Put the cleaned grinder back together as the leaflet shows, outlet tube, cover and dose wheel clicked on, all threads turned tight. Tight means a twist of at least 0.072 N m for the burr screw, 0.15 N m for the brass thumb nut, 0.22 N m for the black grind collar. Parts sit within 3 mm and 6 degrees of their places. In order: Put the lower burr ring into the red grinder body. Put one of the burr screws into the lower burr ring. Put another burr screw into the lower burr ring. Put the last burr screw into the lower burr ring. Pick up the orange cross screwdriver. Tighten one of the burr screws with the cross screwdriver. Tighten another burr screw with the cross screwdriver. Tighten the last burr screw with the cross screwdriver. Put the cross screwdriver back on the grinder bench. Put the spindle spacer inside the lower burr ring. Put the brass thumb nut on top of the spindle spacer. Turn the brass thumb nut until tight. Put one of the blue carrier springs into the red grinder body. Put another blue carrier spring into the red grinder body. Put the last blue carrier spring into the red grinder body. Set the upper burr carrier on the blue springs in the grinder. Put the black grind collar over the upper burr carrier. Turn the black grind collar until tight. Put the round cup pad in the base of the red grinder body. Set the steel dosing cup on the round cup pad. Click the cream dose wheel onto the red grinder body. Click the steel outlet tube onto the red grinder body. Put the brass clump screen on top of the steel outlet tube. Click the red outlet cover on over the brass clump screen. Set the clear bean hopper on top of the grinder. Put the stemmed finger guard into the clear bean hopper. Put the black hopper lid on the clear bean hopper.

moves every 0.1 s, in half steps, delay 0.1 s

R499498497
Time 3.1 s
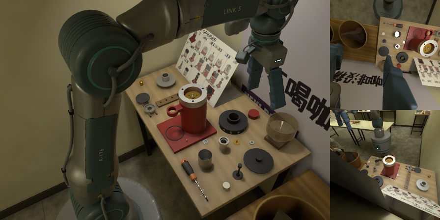C547 R548626382500600500467500594090e467556333

E502510
E506535
E512569
E517598
E520611
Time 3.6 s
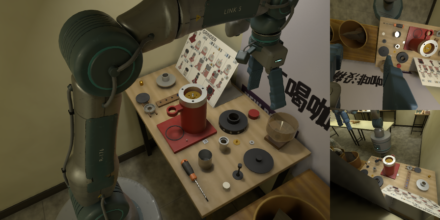C547 R548626382500600500467500594090e467556333

E518602
E513573
hold
hold
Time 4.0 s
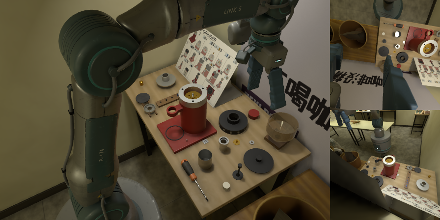C547 R548626382500600500467500594090e467556333

hold
hold
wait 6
R496496499
R494496498
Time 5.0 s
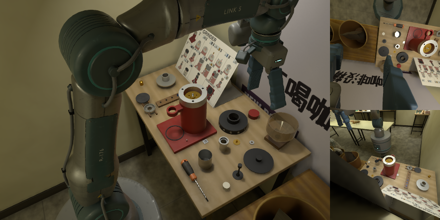C547 R548626382500600500467500594090e467556333

R495496496
R497496497
hold
hold
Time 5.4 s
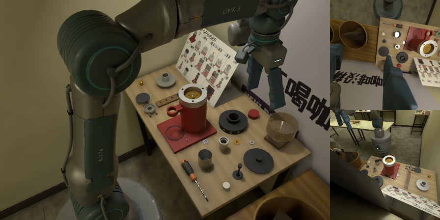C547 R547625382500600500467500594090e467556332

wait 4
R488504509500496500500
R475512523502492501500
R452528546502486501500
R433542564504478501500
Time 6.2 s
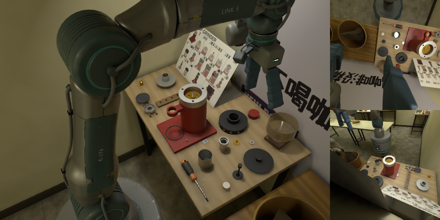C547 R546627384500600500464500593090e466556333

R421556578504470502500
R416562583505466502494
R416566582507460504500
R416566580507456504482
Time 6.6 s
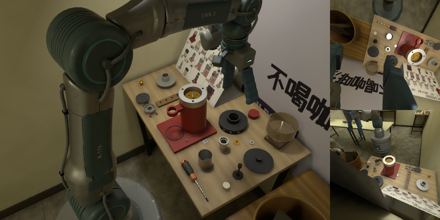C547 R531637399499600502448498585090e462555336

R419568580507454505500
R419568578506454505488
R420568579507450507500
R421568577507448508488
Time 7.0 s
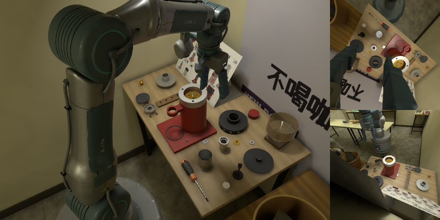C547 R513653417494600504422493562060e462557345

R421570575506448508500
R423570574505448509488
R424570572504446509500
R425570573503446509488
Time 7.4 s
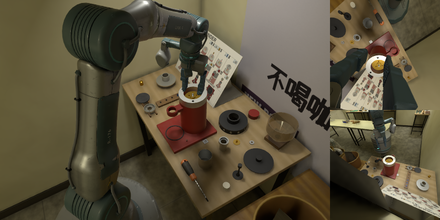C547 R499666430488599503407488534037e463561354

R424574572505446509500
R425574572504448510489
R425576570503448508500
R427576571500448508495
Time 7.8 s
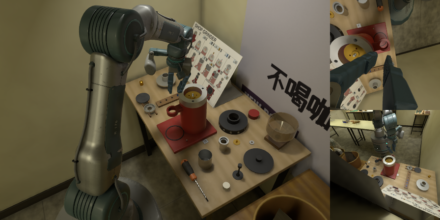C547 R484681445482598499402482498014e464569370

R428580569499448508500
R429582568500450508500
R430584567500452508500
R431588567499454508500
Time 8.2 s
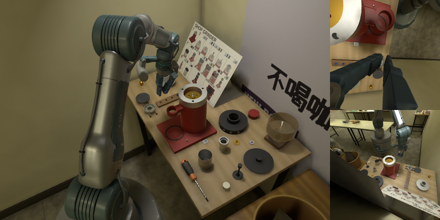C547 R470697459479597490410477464009e462583388

R433594565499458506500
R435598562500460504500
R443598553499466504500
R454598545499470504500
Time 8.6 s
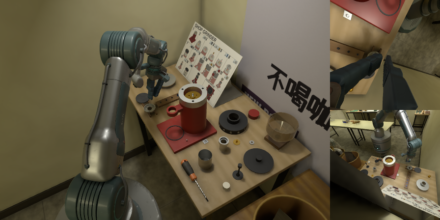C547 R455718474479596481428472437009e456609407

R470584530500478503500
R483564517501486501500
R493536507501492501500
R497518500
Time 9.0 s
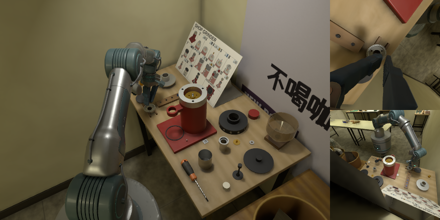C547 R449734479480595477438469428009e453623414

R499506498
hold
hold
hold
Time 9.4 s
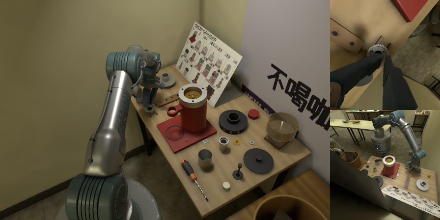C547 R449736480480595477438469427009e453624414

hold
R500496497
hold
R500496497
R500496497
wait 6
R499510498
R500524500
R500532500
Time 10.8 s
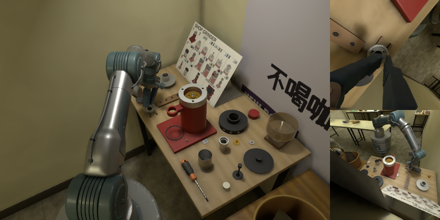C547 R449736480480595477438469427009e453625414

R500528500502498499500
R499522496
R498514494
R498510494
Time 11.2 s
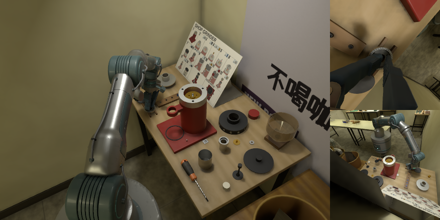C547 R449742480481595477439470427009e453629415

R497508497
hold
R497508497500500500512
hold
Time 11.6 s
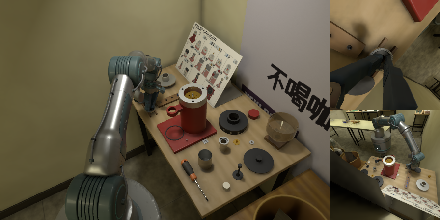C547 R449743480481595477439470427009e453630415

hold
R500510497
hold
hold
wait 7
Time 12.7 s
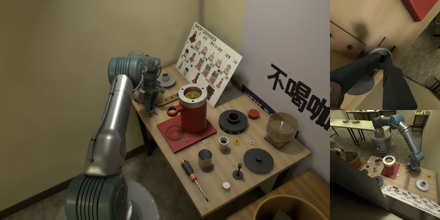C547 R449743480481595477439470427013e453630415

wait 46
R499504496
R499498496
R498492494
R499480496
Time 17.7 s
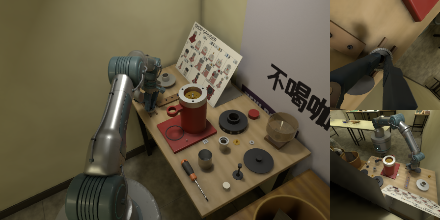C547 R449743480481595477439470427013e453630415

R502454493
R509424492
R520392486
R529372481
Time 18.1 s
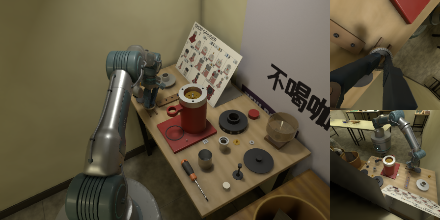C547 R451733479481595477439470427013e454623414

R539362475
R545362470
R557368462
R567376456
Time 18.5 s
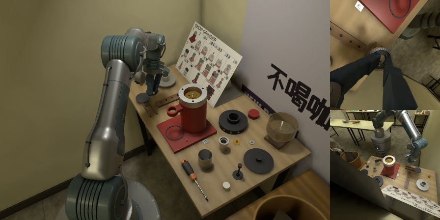C547 R460704473481596478439471427013e458601403

R584390447
R596406443
R609432434
R615456428
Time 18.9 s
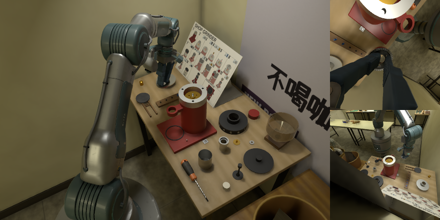C547 R479685463481596478439470427013e465589392

R615482429
R609500434
R587512445
R563512460
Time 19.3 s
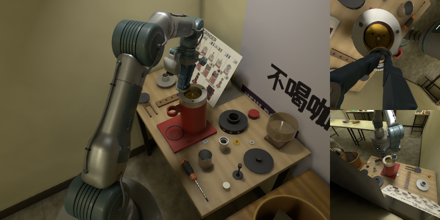C547 R498684451480595477439470427013e473586387

R535508476
R518504487
R506500495
R502496496
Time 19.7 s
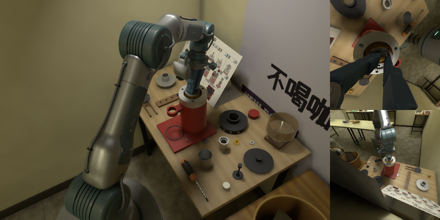C547 R506686447481595477439470427013e478587385

hold
hold
hold
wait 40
R500506497
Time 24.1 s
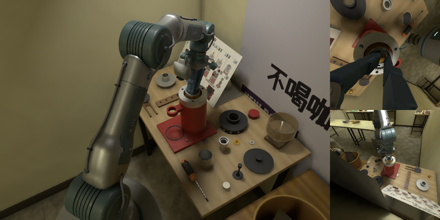C547 R506686447481595477439470427013e478586385

R500516497502502499500
R500528497
R499530498
R499524498
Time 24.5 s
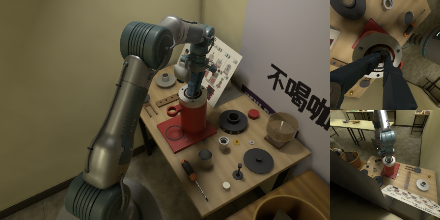C547 R506691447481596477438470427013e478588386

R499514498
R499510496
R499512496
hold
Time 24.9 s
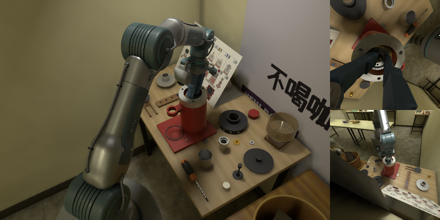C547 R506692447481596478438471427019e479589386

hold
R499504496
R497496497499500498490
R497492497499500498490
R497490497500500500490
R499484496
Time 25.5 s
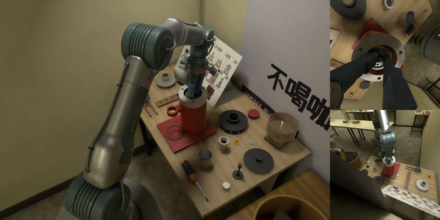C547 R506692447482596477438471427019e478588386

R499480496502500499504
R500470497
R499468498
R499472498
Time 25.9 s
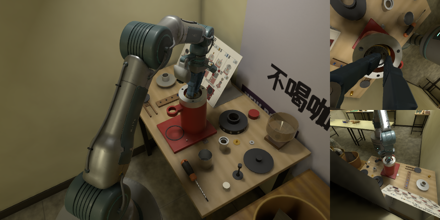C547 R506688447482596478438471427012e477586385

R497482497
hold
hold
hold
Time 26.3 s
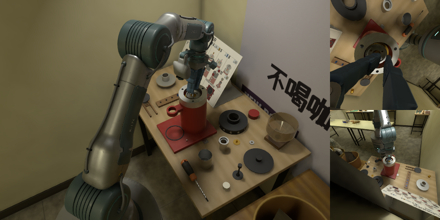C547 R506685447482596478438471427012e477586384

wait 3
R502502499503492497503
R503506500507484496508
R504508502512476493500
R506510501514474492505
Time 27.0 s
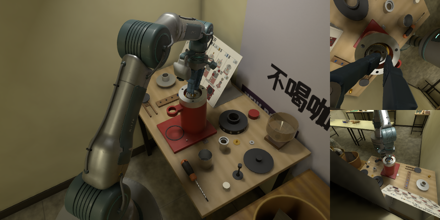C547 R506686448484596479441473424016e477585384

R503512500511478492500
R502514499507484496500
R500514500503492498500
R499516498502498499500
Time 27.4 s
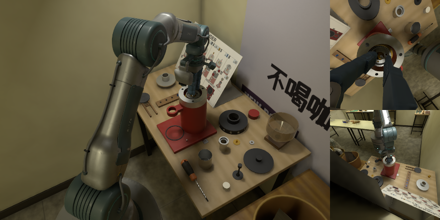C547 R507689448491598484454482413021e475583383

R499512498
R498508496
R499504494
R499502494
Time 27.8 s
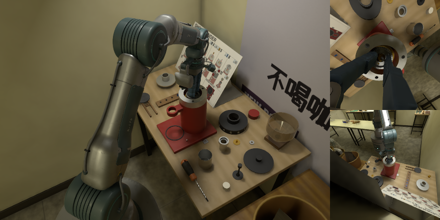C547 R507692448492598485453482413021e475583383

R496500493
R496498493
R496496493
R496496493
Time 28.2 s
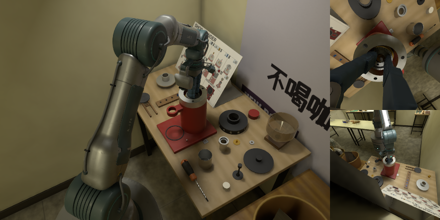C547 R507693447492598485453482413021e475583383

hold
hold
hold
hold
hold
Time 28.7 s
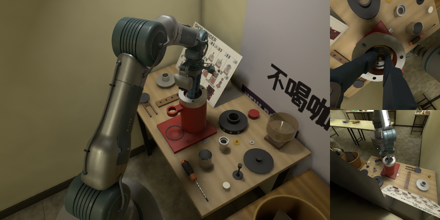C547 R507692447492598485453482413021e475583382

hold
R499484498
R497468499
R487450509497498495500
R474446523490496490500
R454462545481490478500
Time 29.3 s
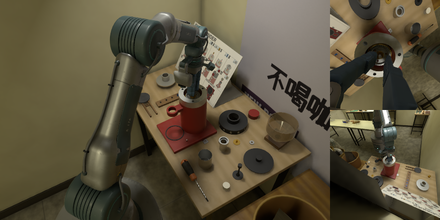C547 R506687447493598484453482413021e473581381

R441488560472484469500
R437514566469480462500
R443528562471478456497
R450538556476474452500
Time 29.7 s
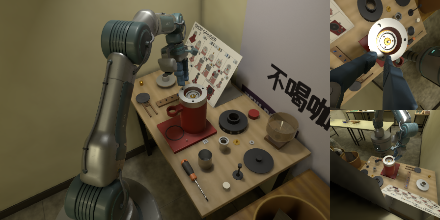C547 R496684459513594469458477412021e463589393

R455544551479470448496
R458552548484466448500
R462556546489462447500
R466560547495456448500
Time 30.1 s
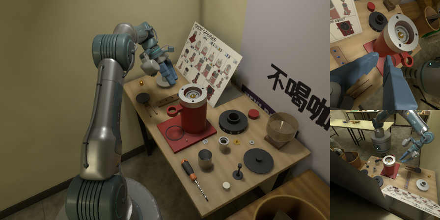C547 R486694471554576462468477408017e445609409

R467564546498452448497
R467570545504448452500
R469576544509444454500
R470582542512440459500
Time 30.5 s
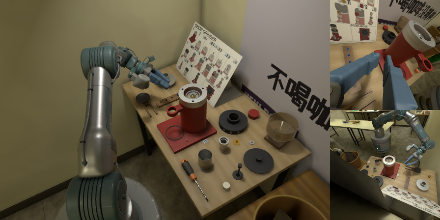C547 R480705480582554481489483402014e434618412

R470590540512438466500
R470594538514440473500
R473596533514444480500
R478584524510456487500
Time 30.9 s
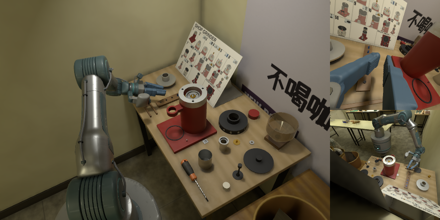C547 R474722488593532520525490404014e425629415

R484566515506468495500
R491540508503482497500
R494520503501490499500
R497506500
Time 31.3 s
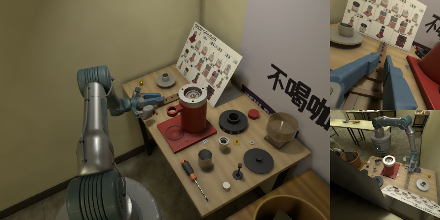C547 R470736493587524543546493411014e424639416

hold
hold
hold
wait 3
R500502500500500500497
